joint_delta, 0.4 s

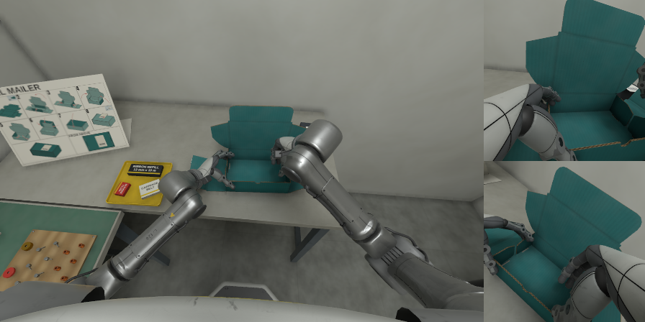R joints 22 21 -37 127 18 -99 45, 522 -92 152, -14 9 -99, 97 20 -11, 37, tips 14 24 134, 25 77 135, 7 77 135, -11 78 131. L joints 2 23 -36 114 12 -42 64, 541 64 66, 12 -70 -71, -99 -9 -8, 104, tips 11 -4 137, 25 -128 125, 8 -129 125, -13 -130 121. Torso joints 818. Base. Head 3 53. Camera 127 5 708, 59 3 -80, 6 -100 0

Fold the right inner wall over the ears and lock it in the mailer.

R474619564544658660286499t500501500i500500500m500500500r500500500 L504503498496514496503489t500496501m492503501r506511504 B500500500 E501500
